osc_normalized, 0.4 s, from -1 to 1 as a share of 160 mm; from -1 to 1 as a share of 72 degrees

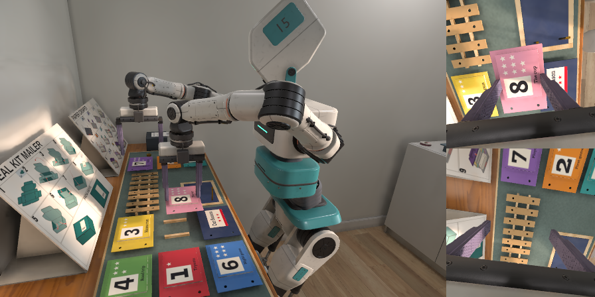R 595 -85 146, 0 0 -100, -100 -3 0, 128. L 461 173 91, 1 0 -100, -100 -3 -1, 84. Base. Camera 503 885 505, -21 -91 -35, -98 21 3

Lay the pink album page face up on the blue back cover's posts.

[0.000, 0.000, 0.000, 0.000, 0.000, 0.000, -1.00, -0.260, -0.570, -0.002, 0.000, 0.000, 0.000, -0.22, 0.000, 0.000, 0.000]
